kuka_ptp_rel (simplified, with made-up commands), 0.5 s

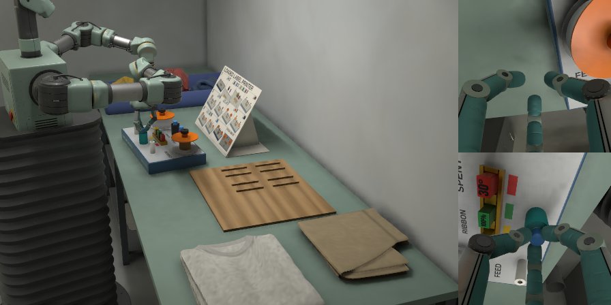R joints 85 4 -89 98 -129 108 80, 419 79 115, -2 4 -100, -93 36 3, 12, tips 0 -12 146, 15 9 146, -12 7 146. L joints 103 47 -113 90 -108 92 -67, 537 312 134, -1 0 -100, 17 -99 0, 26, tips 0 21 147, 18 -11 147, -18 -11 147. Torso joints 378. Base. Camera -260 -1824 866, 45 80 -40, 87 -49 0

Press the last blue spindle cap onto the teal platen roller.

R: PTP_REL {A1 -1.03, A2 -0.07, A3 -0.65, A4 -0.66, A5 -0.62, A6 -0.87, A7 -0.12}
R: GRIP(0.1)
R: SET_thumb({thumb_x 0.0, thumb_y 3.8, thumb_z -1.6})
R: SET_index({index_x -5.3, index_y -2.1, index_z -3.4})
R: SET_middle({middle_x 6.0, middle_y -3.0, middle_z -4.2})
L: PTP_REL {A1 -0.09, A2 -0.14, A3 0.00, A4 -0.32, A5 0.08, A6 0.00, A7 -0.19}
